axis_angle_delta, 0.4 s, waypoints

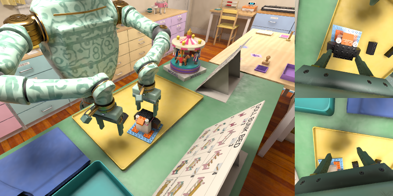R 476 -178 101, -1 1 -100, -93 -37 0, 79. L 516 -10 114, 0 0 -100, -97 -23 1, 74. Base. Camera 883 -383 598, -55 56 -62, 72 69 -1

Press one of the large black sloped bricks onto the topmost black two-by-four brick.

right position: -3.5 4.9 -2.0; rotation: -0.01 0.01 -1.00 36.6
left position: -0.6 5.2 1.5; rotation: 0.43 0.81 -0.41 0.1; gripper: 4.7
base: 0.0 0.0 0.0
